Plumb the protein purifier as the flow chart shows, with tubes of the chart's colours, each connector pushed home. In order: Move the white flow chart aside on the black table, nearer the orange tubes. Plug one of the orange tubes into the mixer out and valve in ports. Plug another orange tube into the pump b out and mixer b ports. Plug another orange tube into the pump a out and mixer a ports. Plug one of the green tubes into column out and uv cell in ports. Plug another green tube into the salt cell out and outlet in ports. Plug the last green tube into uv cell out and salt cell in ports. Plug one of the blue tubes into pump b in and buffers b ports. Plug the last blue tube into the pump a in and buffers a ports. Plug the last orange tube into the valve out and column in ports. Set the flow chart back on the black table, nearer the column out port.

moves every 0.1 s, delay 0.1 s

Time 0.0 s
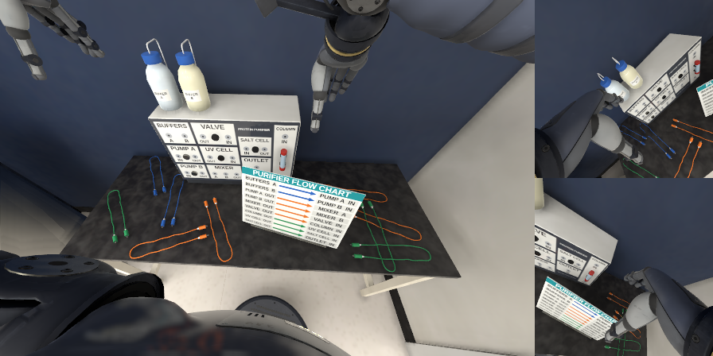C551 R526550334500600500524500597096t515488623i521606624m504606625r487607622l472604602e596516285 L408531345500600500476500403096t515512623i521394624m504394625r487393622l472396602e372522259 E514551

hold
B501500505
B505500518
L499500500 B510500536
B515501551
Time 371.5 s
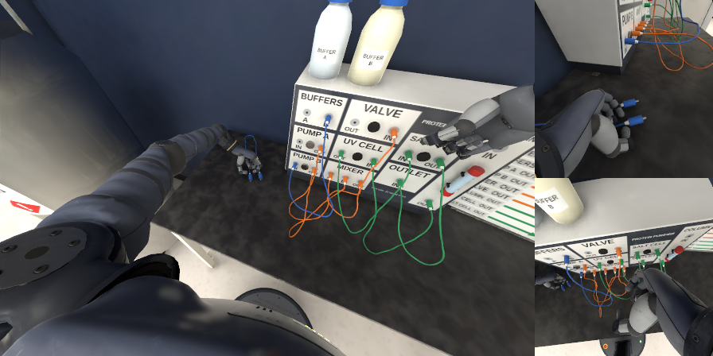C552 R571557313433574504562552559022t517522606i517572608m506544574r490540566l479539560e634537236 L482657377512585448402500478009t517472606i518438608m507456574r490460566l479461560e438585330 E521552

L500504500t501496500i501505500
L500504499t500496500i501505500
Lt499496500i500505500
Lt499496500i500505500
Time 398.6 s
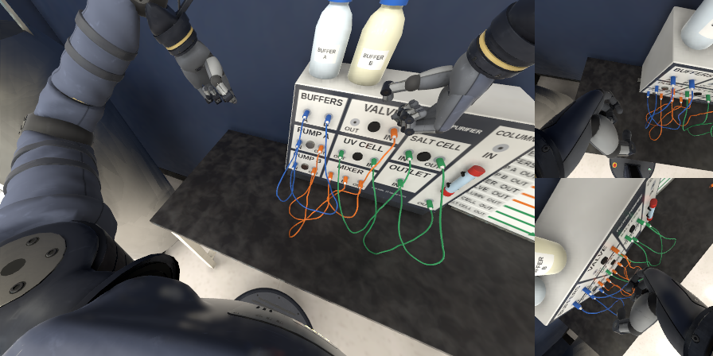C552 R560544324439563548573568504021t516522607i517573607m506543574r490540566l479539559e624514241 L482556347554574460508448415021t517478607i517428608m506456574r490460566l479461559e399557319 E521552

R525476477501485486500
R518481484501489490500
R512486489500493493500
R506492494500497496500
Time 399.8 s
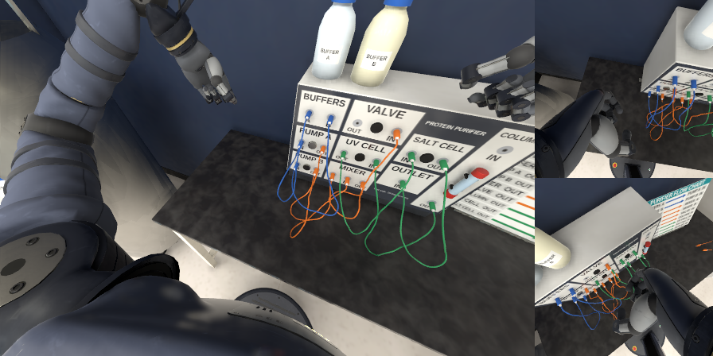C552 R571534314444574536582552522021t516522607i517573607m506543574r490540566l479539559e626513234 L482556347554574460508448415021t517478607i517428608m506456574r490460566l479461559e399557320 E521552

R498500501 B500500537
B500500544
B500500551
L499500500 B500500557
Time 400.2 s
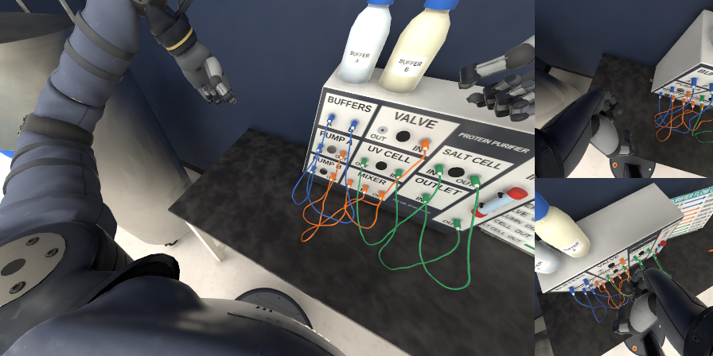C552 R571534314444574536583552522021t516522607i517573607m506543574r490540566l479539559e626513234 L482556347554574460508448415021t517478607i517428608m506456574r490460566l479461559e399557319 E521552

B500500563
B500500568
R499499500500499500500 B500500573
R499499500 L499500499 B500500577
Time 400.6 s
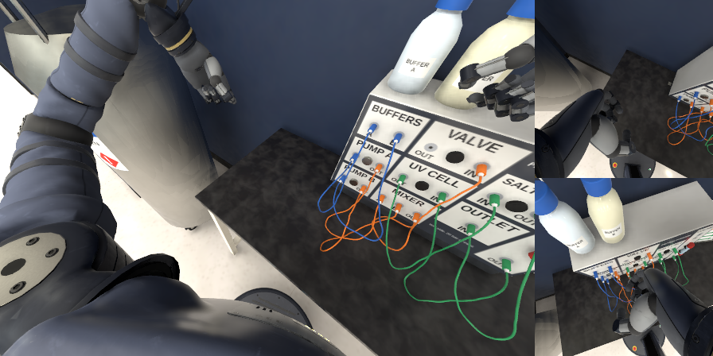C552 R571534314443574536582552522021t516522607i517573607m506543574r490540566l479539559e626513234 L482556347554574460508448415021t517478607i517428608m506456574r490460566l479461559e399557319 E521552

R499500500 B500500580
B500500582
B500500584
B500500584
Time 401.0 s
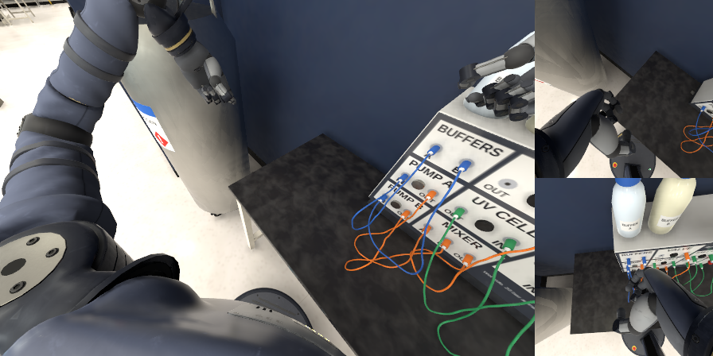C552 R571534314443574536582552522021t516522607i517573607m506543574r490540566l479539559e626513234 L482556347554574460508448415021t517478607i517428608m506456574r490460566l479461559e399557319 E521552

B500500584
B500500583
B500500581
B500500578
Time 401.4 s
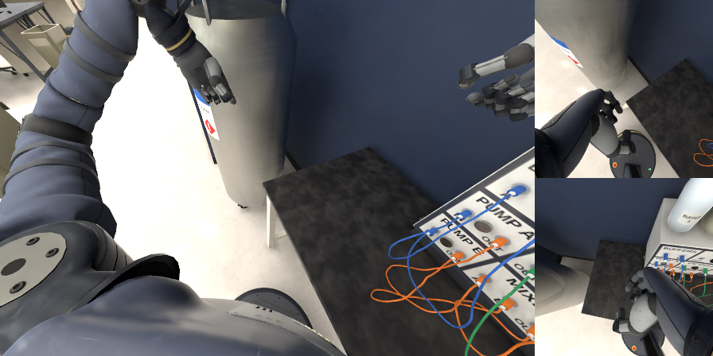C552 R571534314443574536582552522021t516522607i517573607m506543574r490540566l479539559e626513234 L482556347554574460508448415021t517478607i517428608m506456574r490460566l479461559e399557319 E521552

B500500574
B500500569
B500500564
B500500559
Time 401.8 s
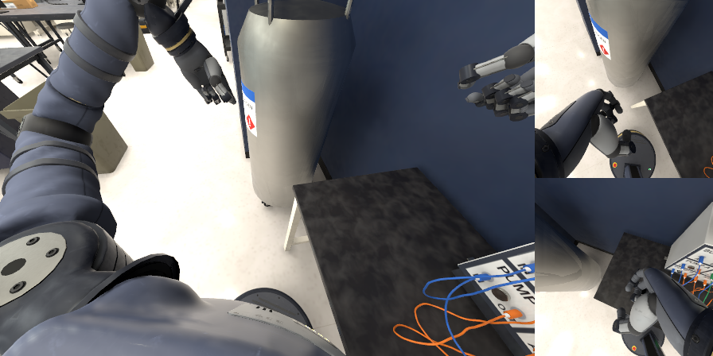C552 R571534314443574536582552522021t516522607i517573607m506543574r490540566l479539559e626513234 L482556347554574460508448415021t517478607i517428608m506456574r490460566l479461559e399557319 E521552

B500500552
L501500500 B500500545
R501500499 B500500538
B500500530
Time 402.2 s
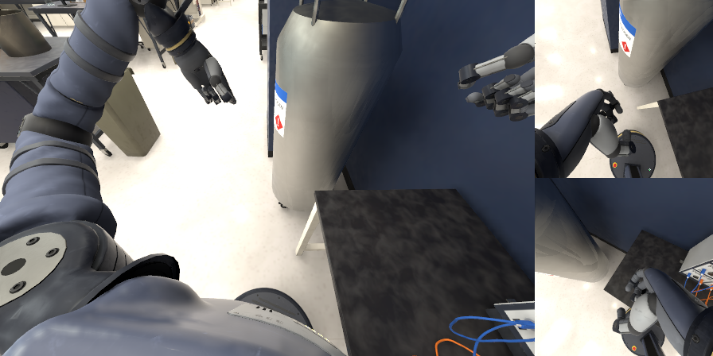C552 R571534314443574536582552522021t516522607i517573607m506543574r490540566l479539559e626513234 L482557347554574460508448415021t517478607i517428608m506456574r490460566l479461559e399557319 E521552

B500500522
R501500499500501500500 B500500513
R502500499 L502499500 B499500506
B495500501
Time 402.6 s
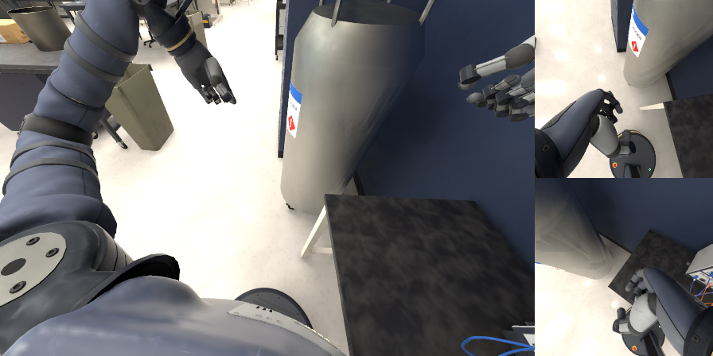C552 R571534314444574536583552522021t516522607i517573607m506543574r490540566l479539559e626513234 L482556347554574460508448415021t517478607i517428608m506456574r490460566l479461559e399557319 E521552

L501500499 B488500500
B478500499
R498498496 B469500499
B460500500
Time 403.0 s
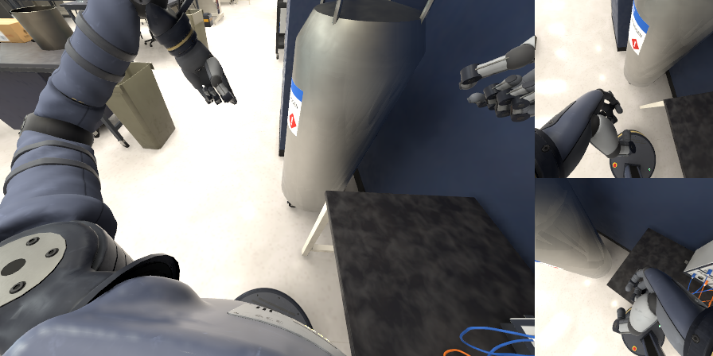C552 R571534314443574536582552522021t516522607i517573607m506543574r490540566l479539559e626513233 L482557347554574459508448415021t517478607i517428608m506456574r490460566l479461559e399557318 E521551

B453500500
B446500500
B440500500
B436500501
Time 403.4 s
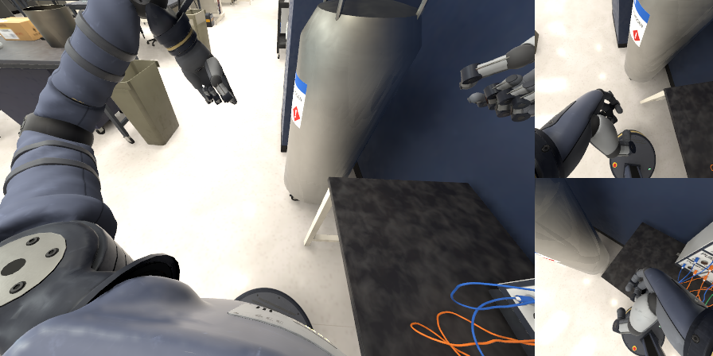C552 R571534314444574536582552522021t516522607i517573607m506543574r490540566l479539559e626513233 L482557347554574459508448415021t517478607i517428608m506456574r490460566l479461559e399557319 E521552

B433500501
B430500500
B429500500
B430500500
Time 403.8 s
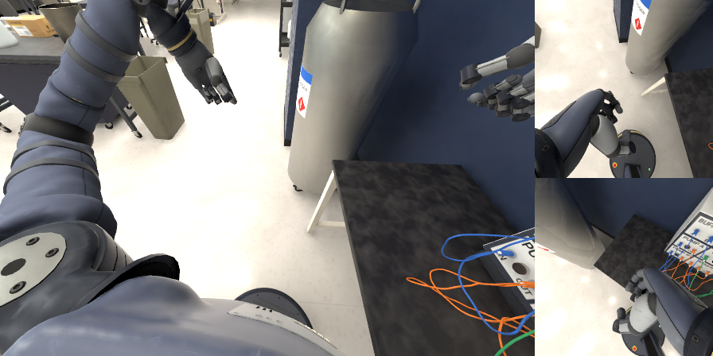C552 R571534314444574536583552522021t516522607i517573607m506543574r490540566l479539559e626513234 L482556347554574460508448415021t517478607i517428608m506456574r490460566l479461559e399557319 E521552

B432500500
B434500500
B438500501
B444500501
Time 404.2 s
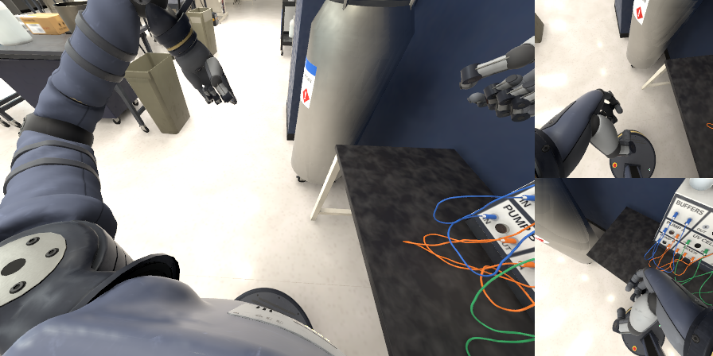C552 R571534314444574536583552522021t516522607i517573607m506543574r490540566l479539559e626513234 L482556347554574460508448415021t517478607i517428608m506456574r490460566l479461559e399557320 E521552

B450500500
B457500500
B465500500
B474500500
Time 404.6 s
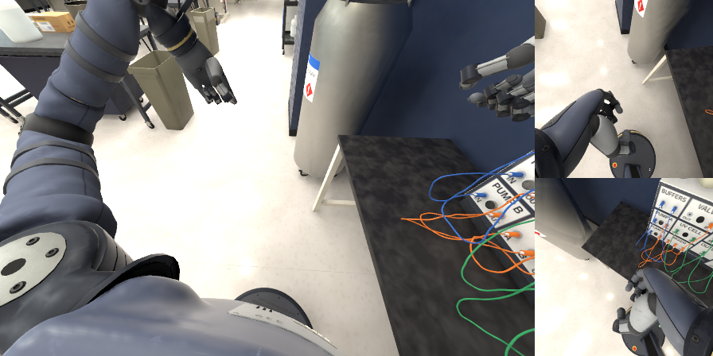C552 R571534314444574536583552522021t516522607i517573607m506543574r490540566l479539559e626514234 L482556347554574460508448415021t517478607i517428608m506456574r490460566l479461559e399557320 E521552

B483500500
B492500500
B499500497
B501500489
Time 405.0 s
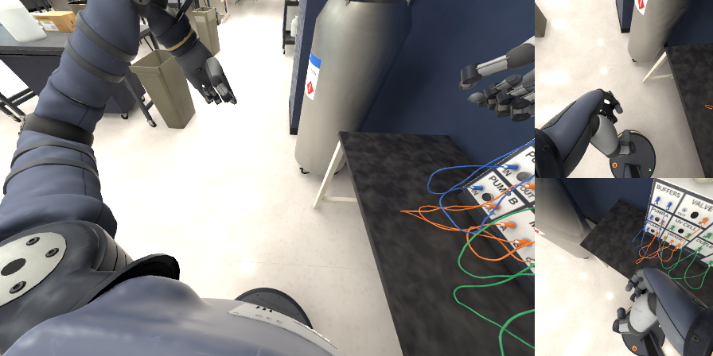C552 R571534314444574536583552522021t516522607i517573607m506543574r490540566l479539559e626514234 L482556347554574460508448415021t517478607i517428608m506456574r490460566l479461559e399557320 E521552

B500500479
L501499499 B500500469
R501499496 L502498497 B500500460
B500500452
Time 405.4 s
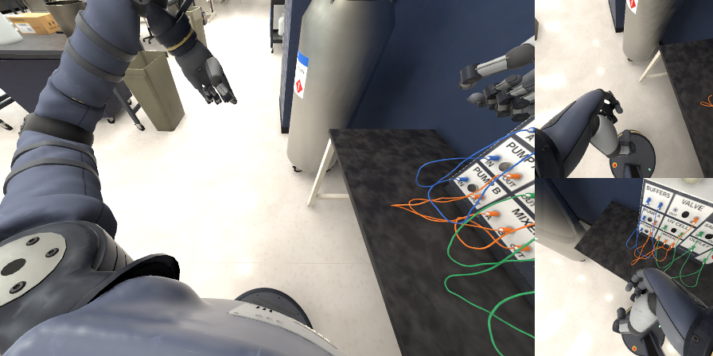C552 R571534314444574536583552522021t516522607i517573607m506543574r490540566l479539559e626514234 L482556347554574460508448415021t517478607i517428608m506456574r490460566l479461559e400557320 E521552

B500500445
B500500438
B500500432
R501500498 L501500499500501500500 B500500428
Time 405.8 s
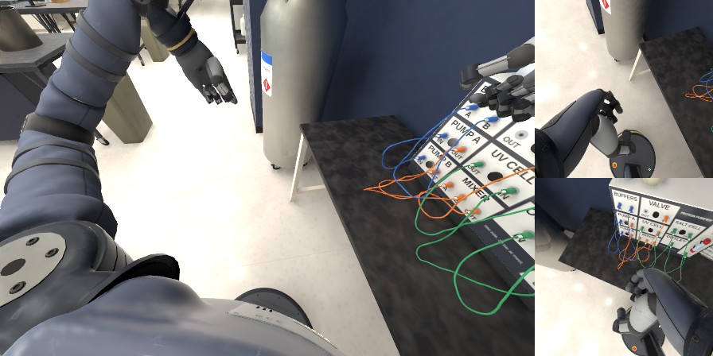C552 R571534314444574536583552522021t516522607i517573607m506543574r490540566l479539559e626514233 L483556347554574459508448415021t517478607i517428608m506456574r490460566l479461559e400557319 E521552

B500500424
B500500420
B500500418
B500500418
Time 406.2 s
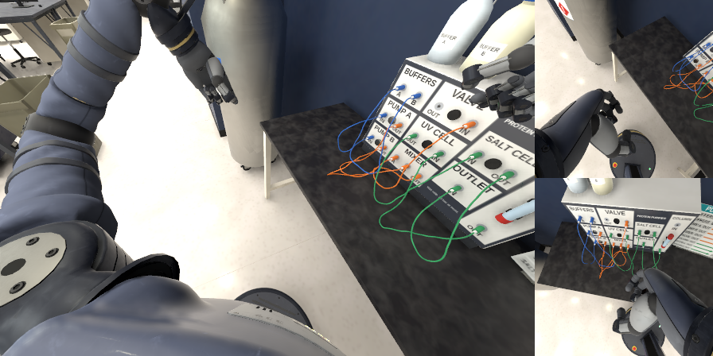C552 R572534314444574536583552522021t516522607i517573607m506543574r490540566l479539559e626514233 L483557347553574459507448415021t517478607i517428608m506456574r490460566l479461559e400557320 E521552

B500500418
R500499499 B500500419
B500500421
B500500425
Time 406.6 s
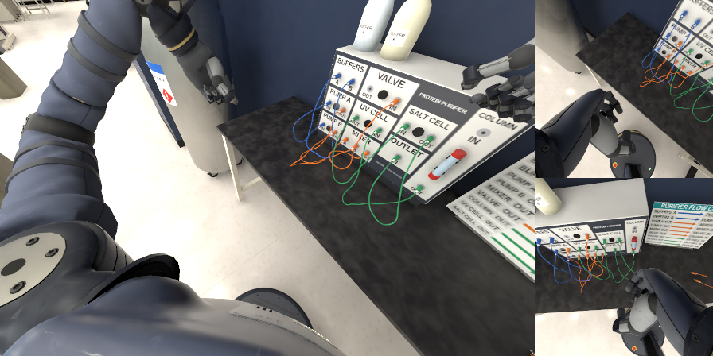C552 R572534314444574536583552522021t516522607i517573607m506543574r490540566l479539559e626514233 L483557347553574459507448415021t517478607i517428608m506456574r490460566l479461559e400557320 E521552

B500500430
R499500500 B500500436
B500500443
B500500450
